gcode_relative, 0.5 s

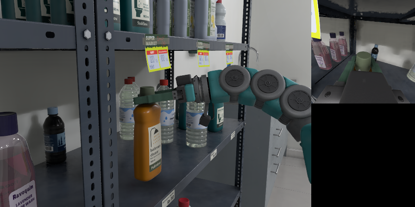R 426 43 1105, 93 33 -17, 34 -94 1, 43. Camera 43 653 1224, 48 -86 -18, -87 -49 0

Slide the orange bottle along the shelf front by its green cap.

G91 G1 X-0.2 Y17.6 Z-0.4 A0.0 B0.0 C0.0 S33.3
